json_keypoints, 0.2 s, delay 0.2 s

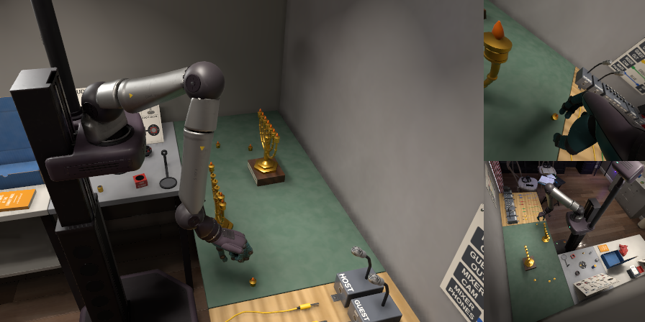R 371 -291 122, 2 0 -100, 99 -12 2, 36, tips 15 21 124, 24 73 126, 6 72 126, -10 40 66, -21 39 59. Base. Camera 205 -1036 1024, 20 79 -58, 97 -24 0
{"arm": {"points": [368.7, -291.4, 241.6, 343.1, -287.8, 121.1, 399.1, -294.4, 122.2], "thumb": [15.1, 21.2, 124.3], "index": [24.1, 72.8, 125.7], "middle": [6.3, 72.3, 125.6], "ring": [-9.7, 40.3, 65.6], "little": [-21.4, 39.1, 59.3]}, "base": [0.0, 0.0, 0.000]}

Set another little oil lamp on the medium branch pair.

{"arm": {"points": [412.2, -314.7, 195.6, 385.3, -314.4, 75.3, 441.8, -315.6, 76.0], "thumb": [15.3, 21.2, 124.3], "index": [24.0, 73.1, 125.6], "middle": [6.3, 72.4, 125.7], "ring": [-9.8, 40.5, 65.5], "little": [-20.8, 38.9, 58.4]}}
